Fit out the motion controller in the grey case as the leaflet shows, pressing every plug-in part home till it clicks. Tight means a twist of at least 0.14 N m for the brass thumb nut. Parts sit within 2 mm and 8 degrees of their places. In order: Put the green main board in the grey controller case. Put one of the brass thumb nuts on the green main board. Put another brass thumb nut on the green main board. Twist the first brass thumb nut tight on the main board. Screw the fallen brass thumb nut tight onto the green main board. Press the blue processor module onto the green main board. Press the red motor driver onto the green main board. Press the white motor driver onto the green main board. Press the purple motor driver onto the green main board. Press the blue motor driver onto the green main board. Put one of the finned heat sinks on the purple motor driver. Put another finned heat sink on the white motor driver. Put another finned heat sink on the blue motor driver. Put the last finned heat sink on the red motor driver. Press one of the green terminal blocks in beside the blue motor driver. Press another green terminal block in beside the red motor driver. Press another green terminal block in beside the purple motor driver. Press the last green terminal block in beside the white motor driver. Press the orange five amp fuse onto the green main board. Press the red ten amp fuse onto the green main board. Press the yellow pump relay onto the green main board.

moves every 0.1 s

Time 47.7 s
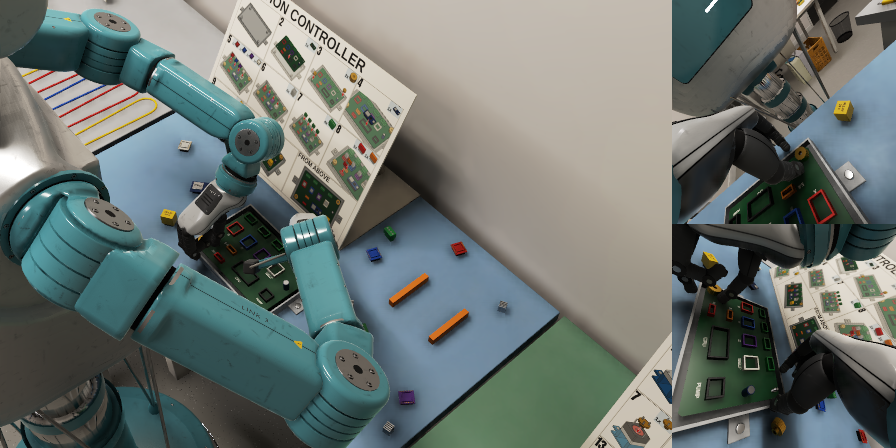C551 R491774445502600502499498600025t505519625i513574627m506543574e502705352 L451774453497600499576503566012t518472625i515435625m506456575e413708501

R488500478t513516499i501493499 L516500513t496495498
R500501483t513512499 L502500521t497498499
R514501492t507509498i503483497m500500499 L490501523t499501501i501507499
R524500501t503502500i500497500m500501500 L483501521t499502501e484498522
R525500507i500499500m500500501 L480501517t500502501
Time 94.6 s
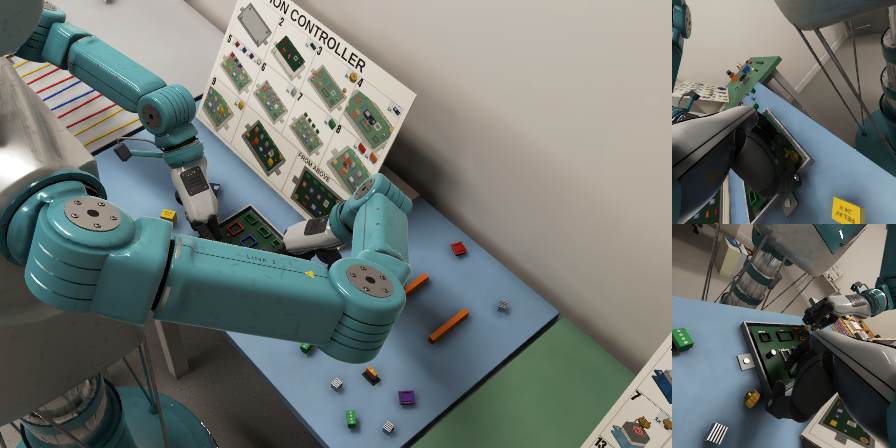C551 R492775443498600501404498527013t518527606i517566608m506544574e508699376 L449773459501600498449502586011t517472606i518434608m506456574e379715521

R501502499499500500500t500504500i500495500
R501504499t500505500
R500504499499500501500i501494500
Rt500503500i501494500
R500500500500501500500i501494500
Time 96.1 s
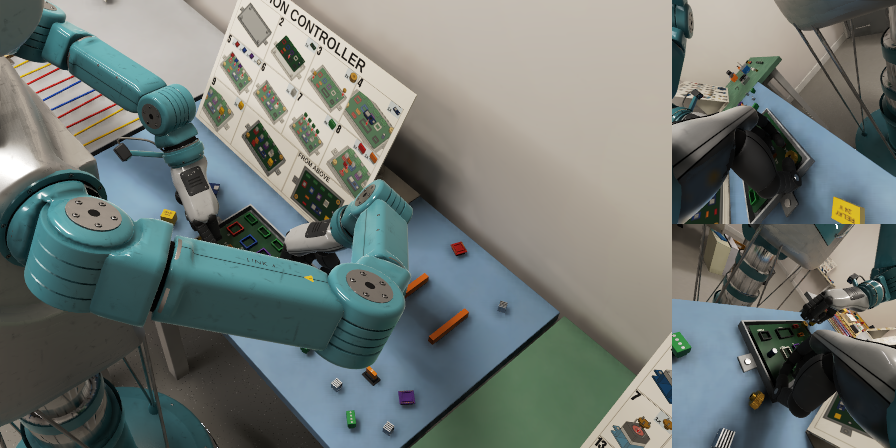C551 R493777442497600500406497534000t517540607i519552608m506543574e508700374 L449773459501600498449502586011t517472606i518434608m506456574e379715521

R500500500500504500500m500500497
R500500500500504500500m500500497
R499500500500505500500m500500497
R499500500500505500500m500500497
R500500500500505500500
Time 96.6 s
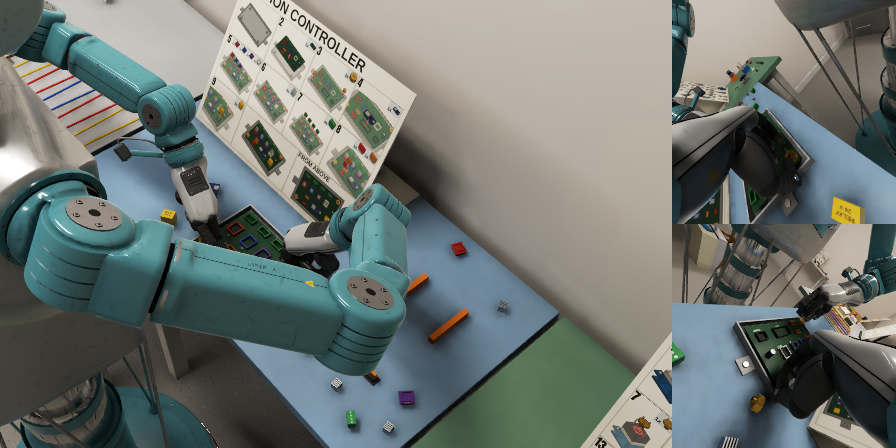C551 R492777442497600500409498542000t517540606i519551607m506544570e508700372 L449773459501600498449502586011t517472606i518434608m506456574e379715521

R500500500500506500500
R500500500500506500500
R500500500501506500500
R500500500500506500500t501501499e502496495
R500500500500507500500i501498499
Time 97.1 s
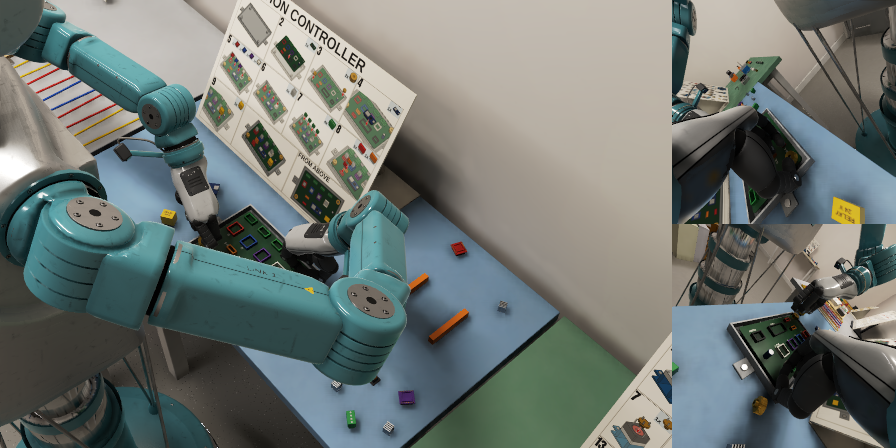C551 R492777442498600501414497551000t517540606i519551607m506544569e508699369 L449773459501600498449502586011t517472606i518434608m506456574e379715521

R500500500500507500500
R500500500500507500500i500499499
R499500500500507500500t500502499
R499500500500508500500
R500500500500510500500
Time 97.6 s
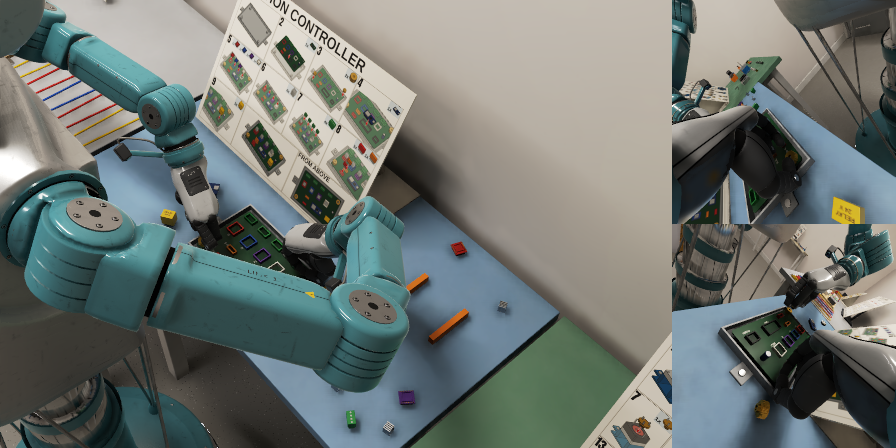C551 R492777442498600501421498561000t518539606i519551607m506544569e509698366 L449773459501600498449502586011t517472606i518434608m506456574e379715521

R500500500500517500500
R499500500500524500500
R499500500500528500500
R500500501501527500500e501491488
R500499501501517500500
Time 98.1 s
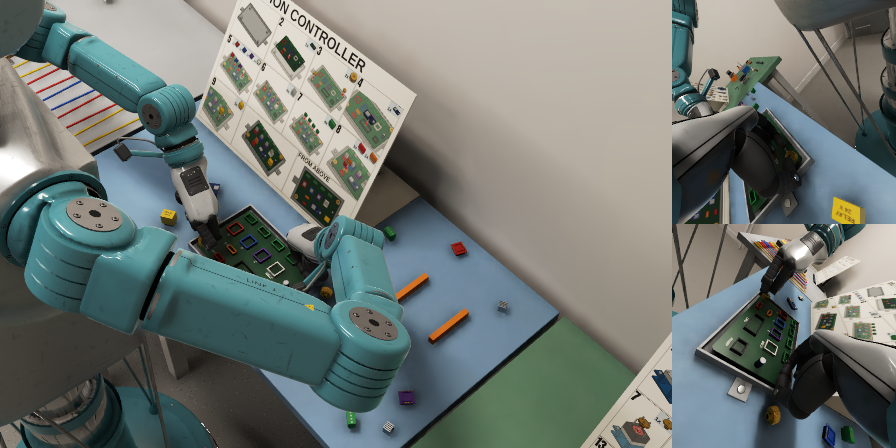C551 R492777443499600501453498588000t518539606i519551607m506544569e509695359 L449773459501600498449502586011t517472606i518434608m506456574e379715521

hold
hold
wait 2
R500500500t500500499i501500500
R501499500t500495501i499507501m500500502
R501498501t500489501i498514501m500499504
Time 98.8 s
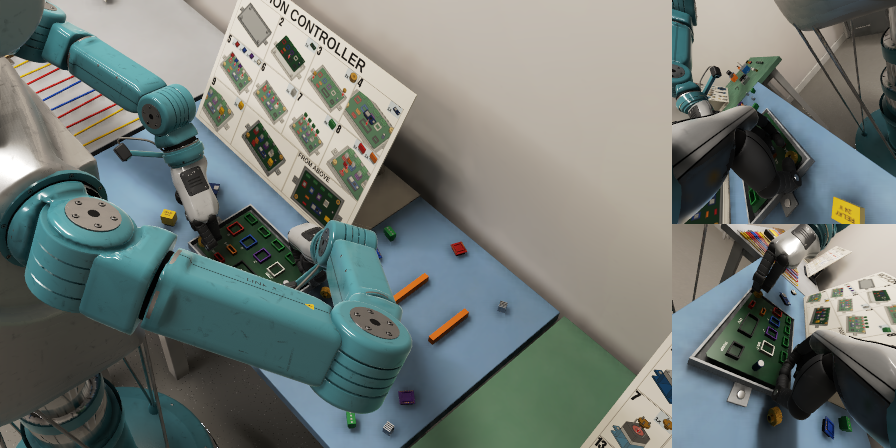C551 R492776443499600502458498591000t517538606i520553607m506544569e509695358 L449773459501600498449502586011t517472606i518434608m506456574e379715521

R500496501t500488501i498514500m500500505
R500496500t500492501m500500502
Rt500497500m500501502
R500499500
Rt500500499
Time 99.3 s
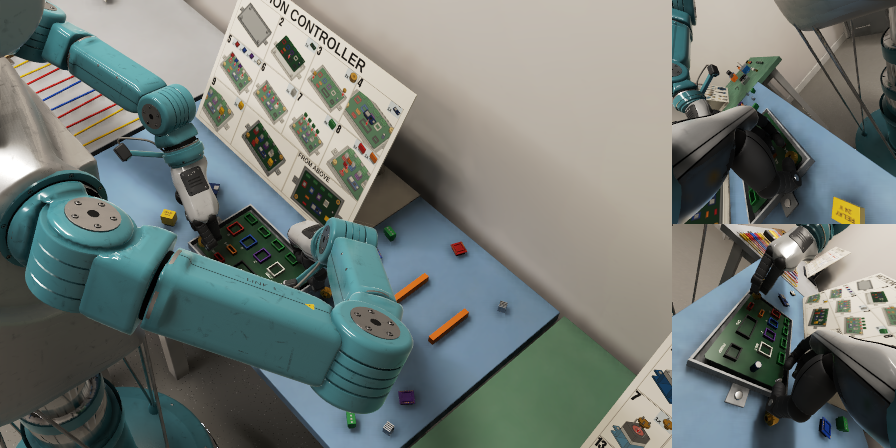C551 R492775443499600502458498591013t518527607i518567608m506544574e509694358 L449773459501600498449502586011t517472606i518434608m506456574e379715521

hold
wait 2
R501501499499486500500
R501501499499472500500
R500500501500464500500
R499500500501462501500
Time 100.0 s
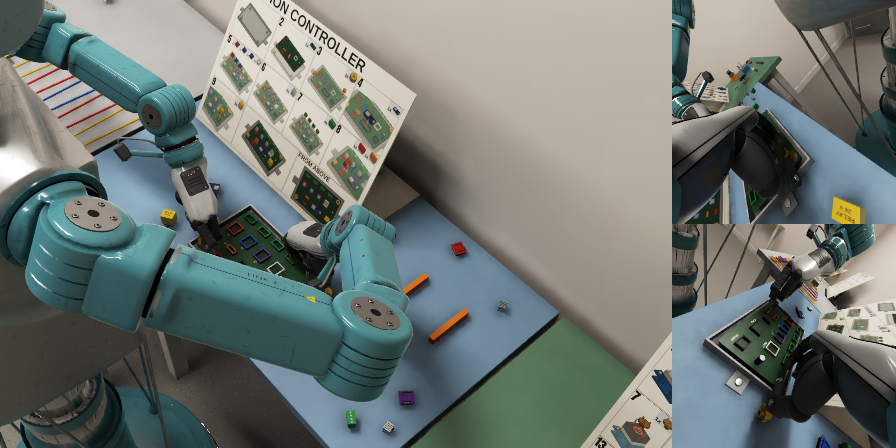C551 R493775442499600501436498577013t518527606i518567608m506544574e509696363 L449773459501600498448502586011t517472606i518434608m506456574e379715521

R500500499501460501500
R500500499500460500500
R500500500500471500500
R500501500
R501501499499497499500
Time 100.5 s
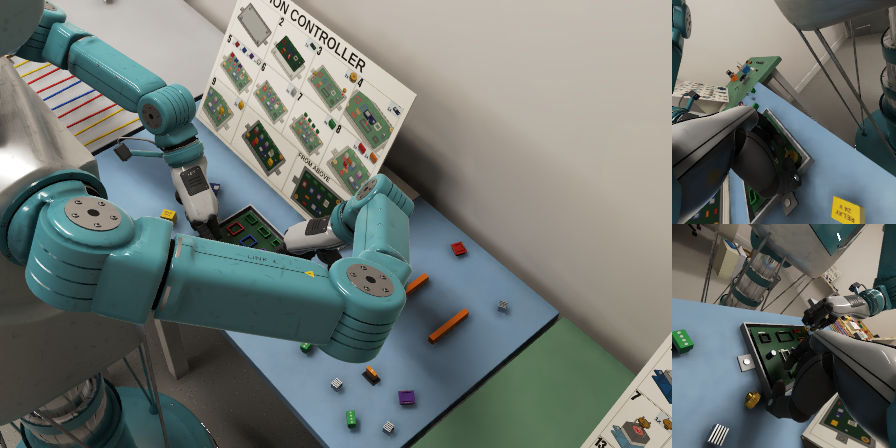C551 R492775442496600501404496527013t518527606i518567608m506544574e508699376 L449773459501600498449502586011t517472606i518434608m506456574e379715521

hold
hold
hold
R500502500501500500500t500504500i500496500
R500504499t500505500i500495500
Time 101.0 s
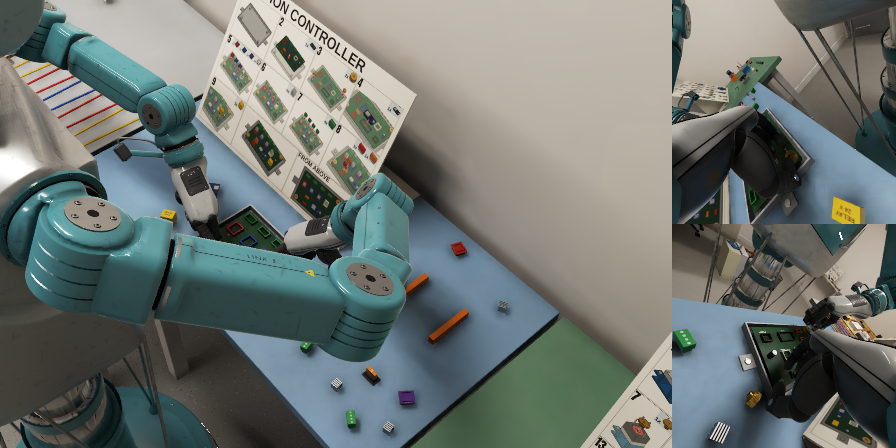C551 R492775442497600500403497526012t518528606i518566608m506544574e508699376 L449773459501600498449502586011t517472606i518434608m506456574e379715521

R500503499501501500500i500495500
R500502499i501495500
R500501500500501500500i501495500
R500501500500501500500t500501500i501495500
R500500500500502500500t500503500i500495500
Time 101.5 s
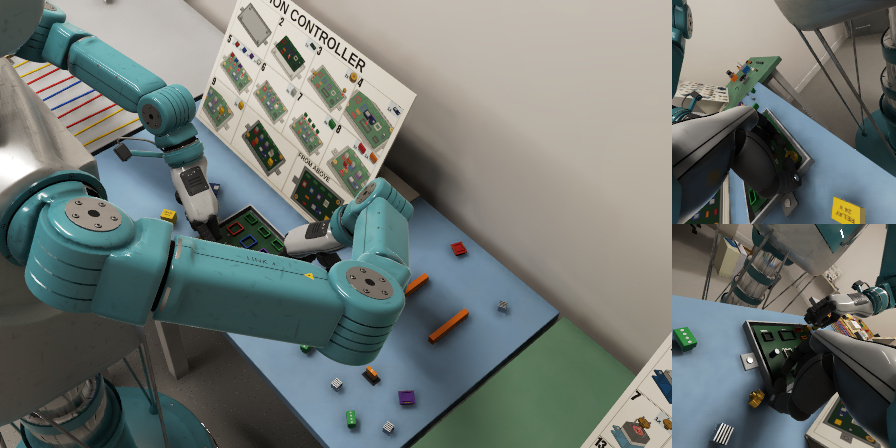C551 R492777442497600501404497527003t518533606i519558608m506544574e508700375 L449773459501600498449502586011t517472606i518434608m506456574e379715521

Rt500503500i500495500
R500500500500502500500t500504500i500495500e501496500
R500500501500502500500t500503500i501496500
R500500500500503500500t500503500
R499500500500503500500t500503500
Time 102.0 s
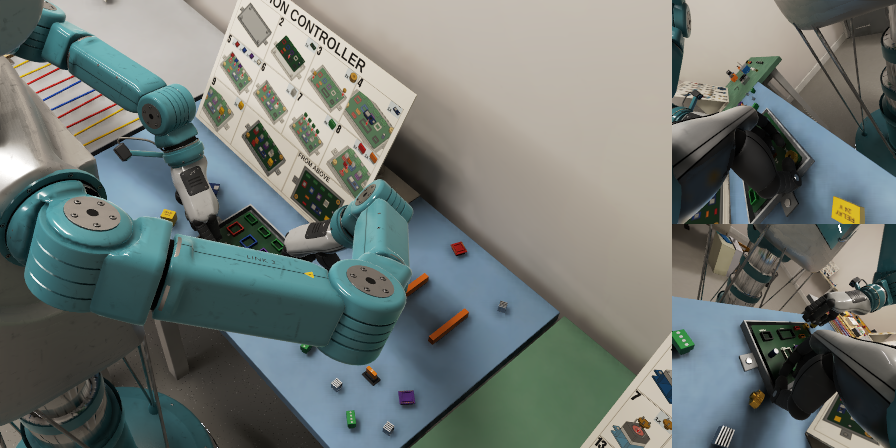C551 R492777442497600501405497531000t518537607i519552608m506544574e508699375 L449773459501600498449502586011t517472606i518434608m506456574e379715521

R500500500500503500500t500504500
R500500500500503500500t500505500
R500500500500504500500t500501499i500498499
R500500500500504500500t500502498i500496498m500500497
R500500500500504500500i500497498
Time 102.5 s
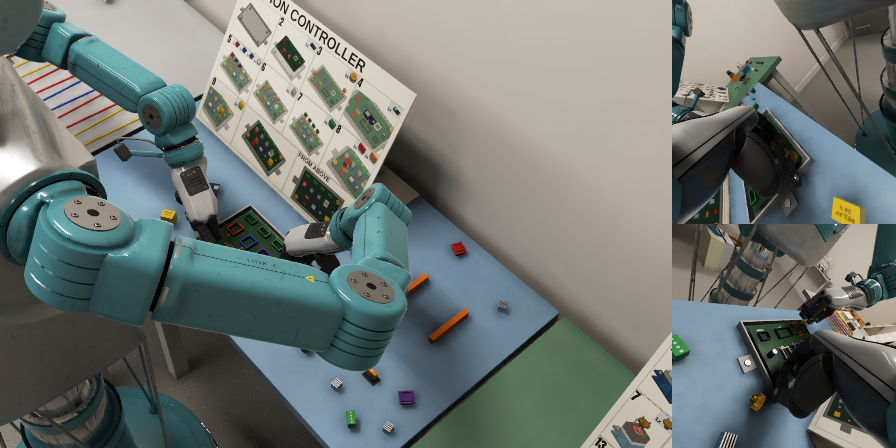C551 R492777442498600501407497537000t517540607i519551608m506544573e508698373 L449773459501600498449502586011t517472606i518434608m506456574e379715521

R500500500500505500500m500500497
R500500500500505500500m500500497
R499500500500505500500m500500497
R499500500500505500500
R500500500500506500500
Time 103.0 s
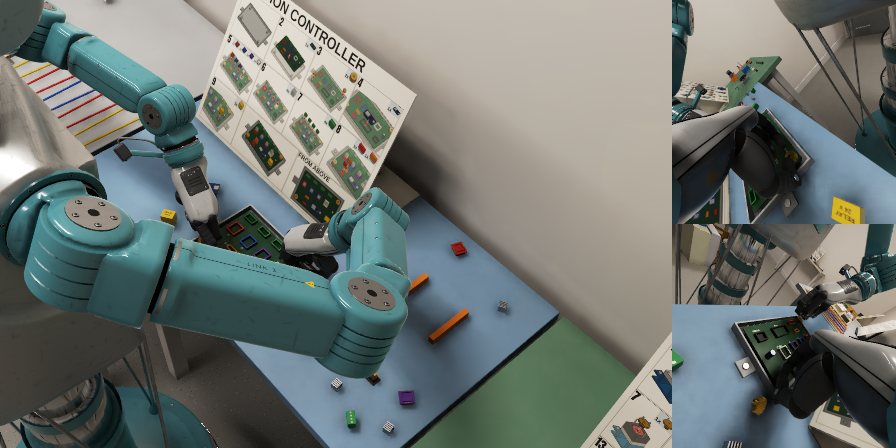C551 R492777442498600501411497545000t517540606i519551608m507544569e508698371 L449773459501600498449502586011t517472606i518434608m506456574e379715521

R500500500500506500500
R500500500500506500500t501501499
R500500500500507500500
R500500500500508500500
R500500500501507500500
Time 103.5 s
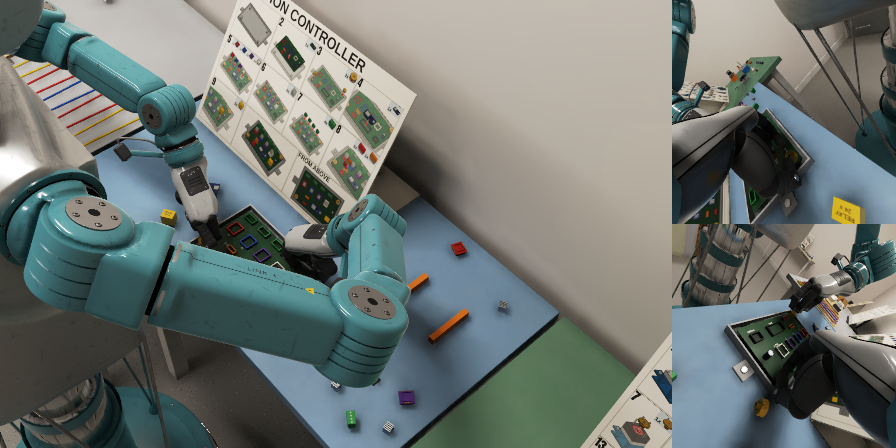C551 R492777442498600501417497555000t518539606i519551607m507544568e508698368 L449773459501600498449502586011t517472606i518434608m506456574e379715521

R499500500500507500500t500502499
R499500500500508500500
R499500500500510500500
R500500500500516500500
R500500501500524500500e502492486
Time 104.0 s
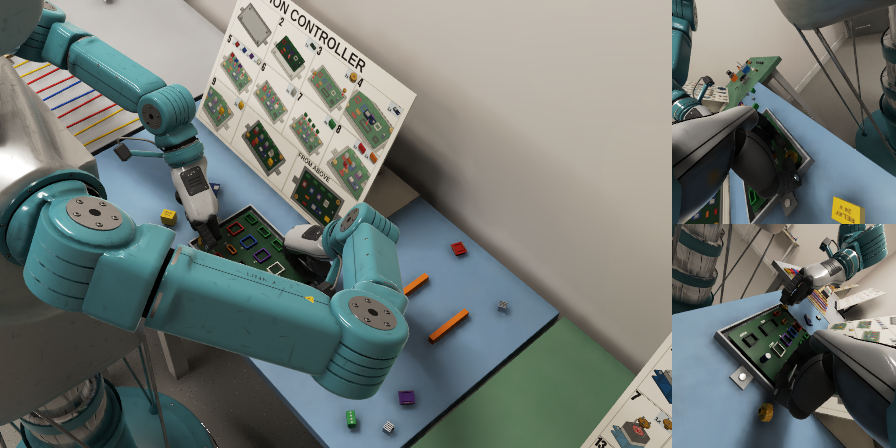C551 R492777442498600502429498571000t518539606i519551607m507544568e508697363 L449773459501600498449502586011t517472606i518434608m506456574e379715521

R500500501500528500500
R499499501501527501500t500501499i500499499
R498499501501517501500
hold
R500500500500501500500
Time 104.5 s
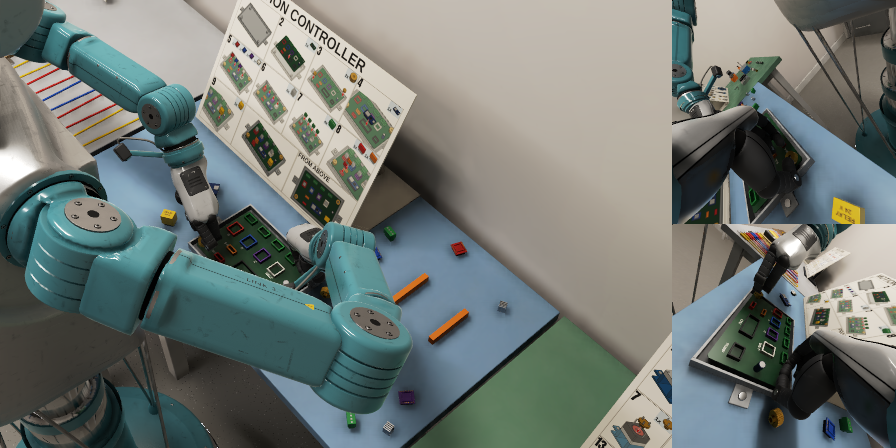C551 R492776443499600503458497591000t517539606i519551607m507544568e509694358 L449773459501600498449502586011t517472606i518434608m506456574e379715521

hold
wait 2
Rt500500499i500501500
R500499501t500495502i499507501m500500502
R500497501t500490501i499514501m500500505
R500496501t500489500i498514500m500500505
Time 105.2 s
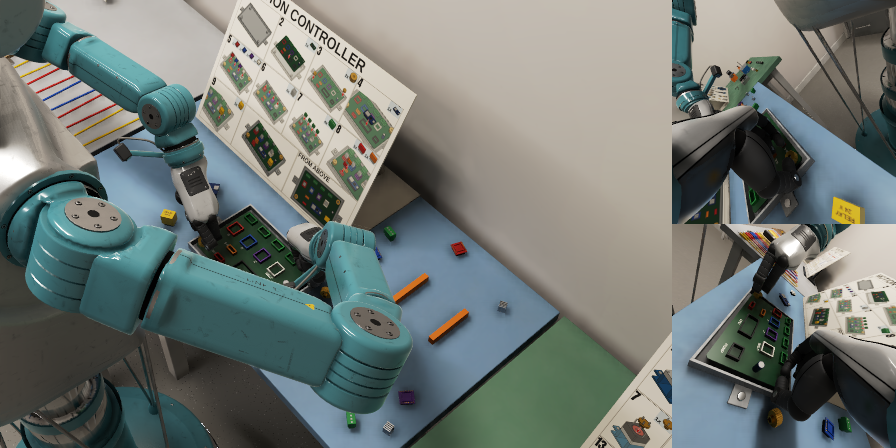C551 R492776443499600503458497591000t517536607i519555608m507544570e509694358 L449773459501600498448502586011t517472606i518434608m506456574e379715521

R500497500t500492500m500499503
R500498499t500496500i499504500m500500502
Rt500499500
R500499500i500499500
Ri500499500
hold
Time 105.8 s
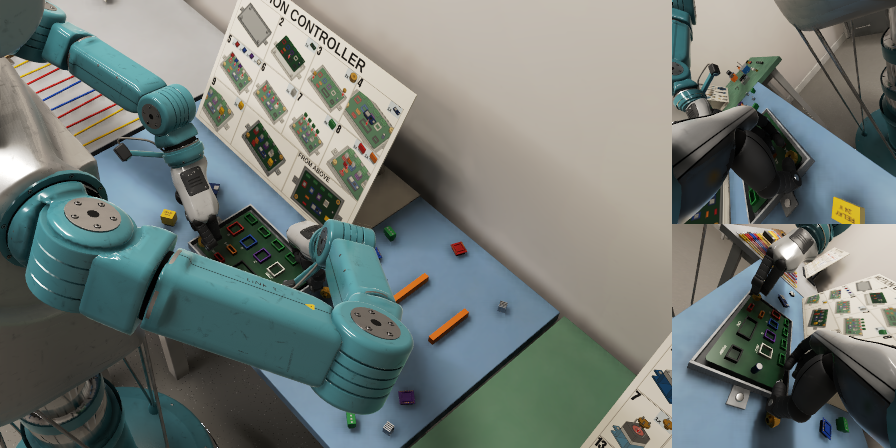C551 R492775443499600503458497591013t517527606i517566608m507544574e509694358 L449773459501600498449502586011t517472606i518434608m506456574e379715521

hold
R501501499500487500500
R501501499500473499500
R501500500500465500500
R500500500500462500500
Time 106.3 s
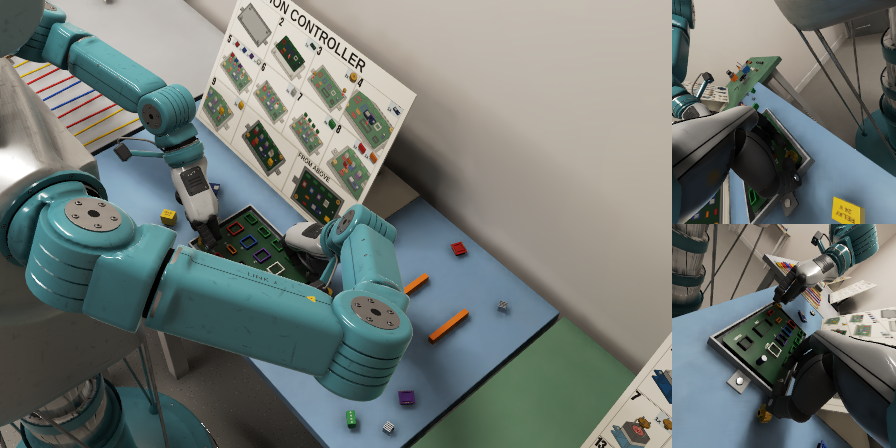C551 R492775442498600502428497569013t517527606i517566608m507544575e509695362 L449773459501600498448502586011t517472606i518434608m506456574e379715521

R500500499500460500500
R501500499500460500500e500503535
R501500500500470500500
hold
R500502499499496499500
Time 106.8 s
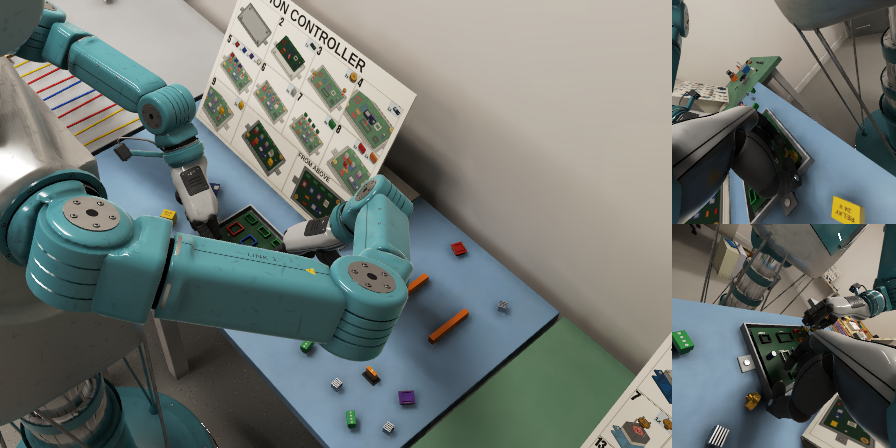C551 R492775442497600501404497527013t517527606i517566608m507544575e509698376 L449773459501600498449502586011t517472606i518434608m506456574e379715521

hold
hold
R500500500
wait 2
R501501500t500503500i500497500
R501502499500501500500t500505500i501495500
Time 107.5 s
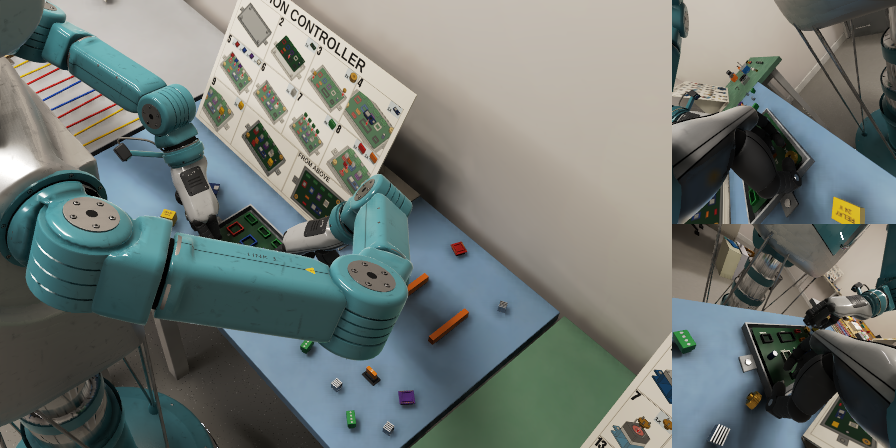C551 R492775442498600501404498526012t517528606i517566608m507544575e509698376 L449773459501600498449502586011t517472606i518434608m506456574e379715521

R500503499i501495500
Rt500503500i501495500
R500501500500501500500i500495500
Rt500502500i500495500
R500500500500501500500t500502500i500495500
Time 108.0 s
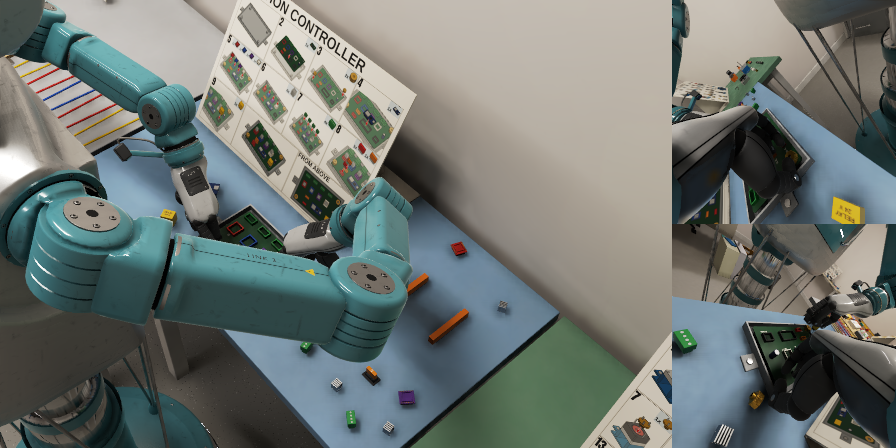C551 R492776442498600501404497528003t517533606i518558608m507544575e509698376 L449773459501600498449502586011t517472606i518434608m506456574e379715521

R499500500500502500500t500503500i501495500
Rt500503500i501495500
R500500500500502500500t500503500
R500500501500503500500t500503500
R500500501500503500500t500503500
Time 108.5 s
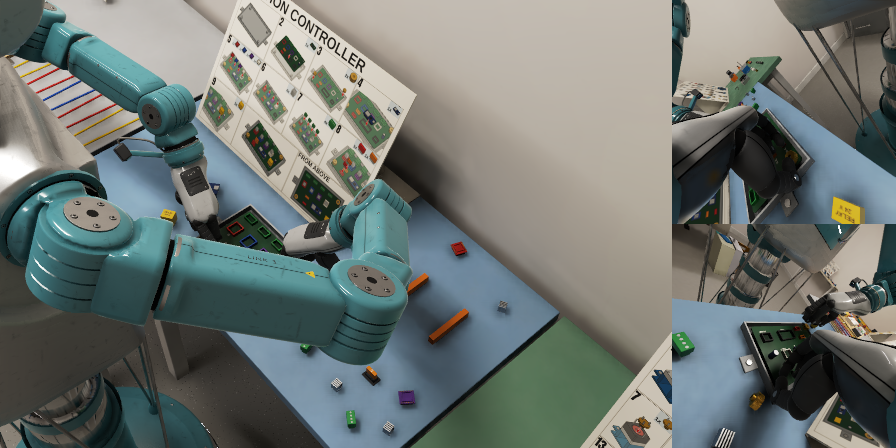C551 R492776442498600501405498532000t517537607i519552608m507544575e509698375 L449773459501600498449502586011t517472606i518434608m506456574e379715521

R500500500500503500500t500504500
R500500500500503500500t500505500
R500500500500504500500t500501499i500498499
R500499500500504501500t500502498i500496498m500500497
R500500500500505501500i500497498
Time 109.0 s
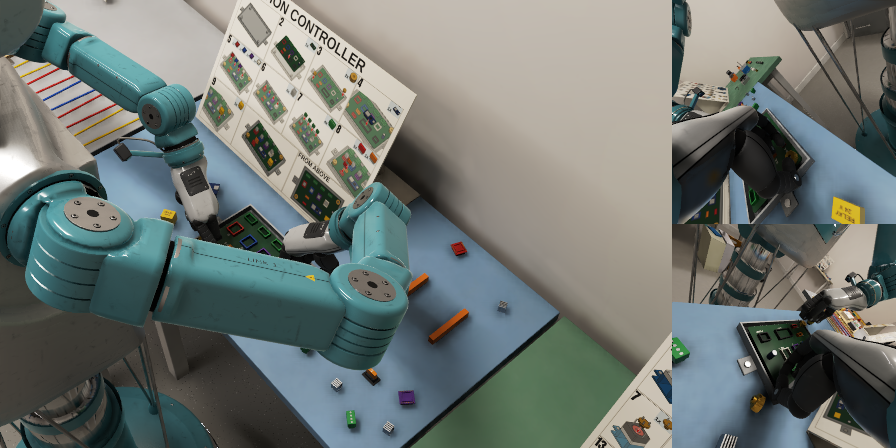C551 R492776442497600501407497537000t517540607i519551608m507544574e509698373 L449773459501600498449502586011t517472606i518434608m506456574e379715521

R500500500500505500500m500500497
R500500500500505500500t501502499m500500497
R499500500500505500500m500500497
R499500500500506500500
R500500500500506500500
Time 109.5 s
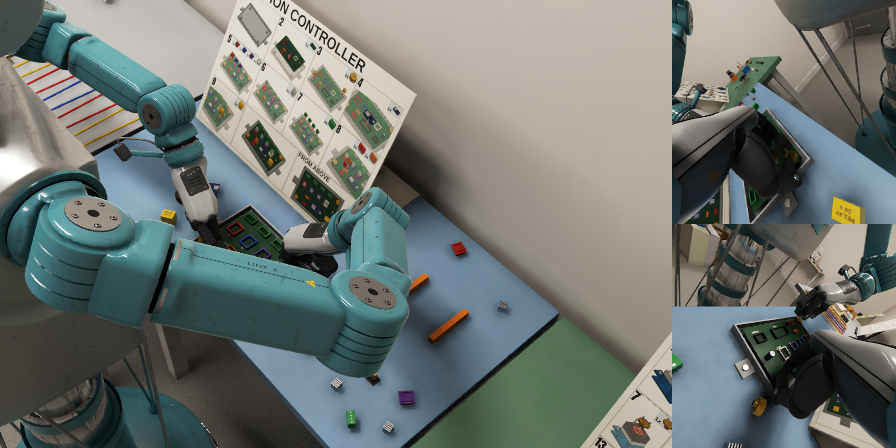C551 R492776442497600501411497545000t518540606i519551608m507544569e509698370 L449773459501600498449502586011t517472606i518434608m506456574e379715521

R500500500501506500500
R499500500500506500500
R500500500500506500500
R500500500500507500500t500501499
R500500500500508500500
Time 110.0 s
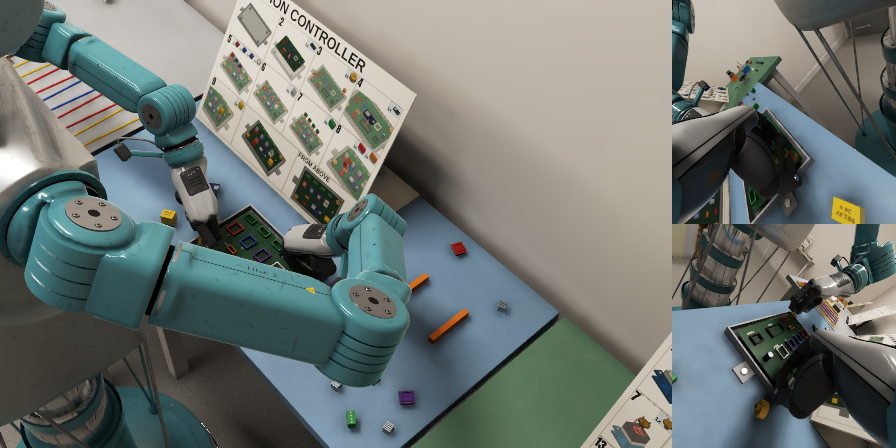C551 R492776442497600501417497556000t518539606i519551608m507544569e509698367 L449773459501600498449502586011t517472606i518434608m506456574e379715521

R499500500500508500500
R499500500500507500500
R500500500500509500500e501495494
R500500501500517500500
R500500501500524500500
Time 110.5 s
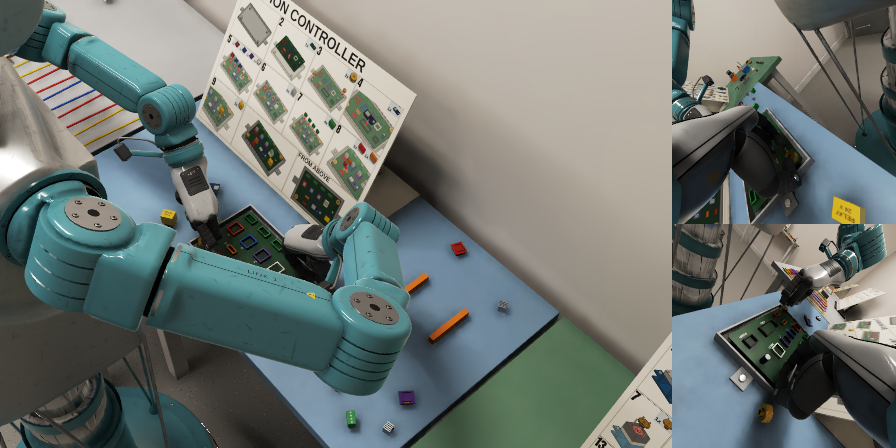C551 R492776442498600502427497568000t517539606i519551608m507544569e509696364 L449773459501600498448502586011t517472606i518434608m506456574e379715521

R499500500500528500500
R499499501500527500500
R498499501501517500500i500499499
hold
hold
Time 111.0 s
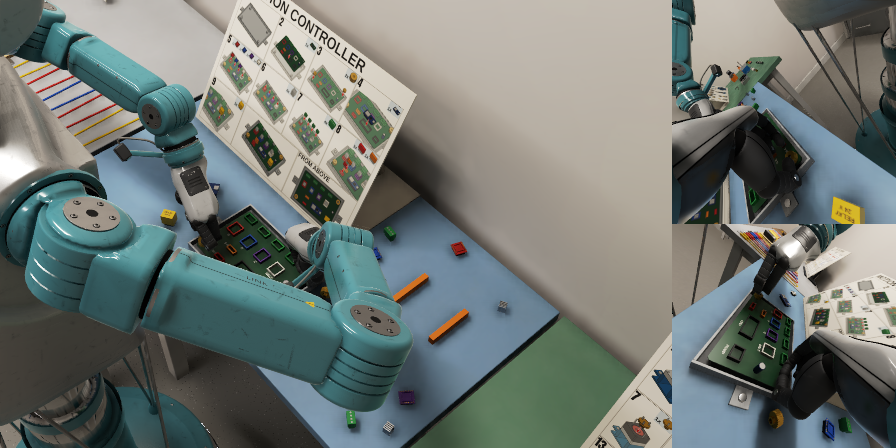C551 R491776442499600503458497591000t517539606i519551607m507544569e509694358 L449773459501600498449502586011t517472606i518434608m506456574e379715521

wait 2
Rt500500499i500500499
R500499500500501500500t500495500i499507500m500500502
R500497500t500489501i499514501m500499504
R500495500t500488502i498515501m499500505
R500496500m499500502
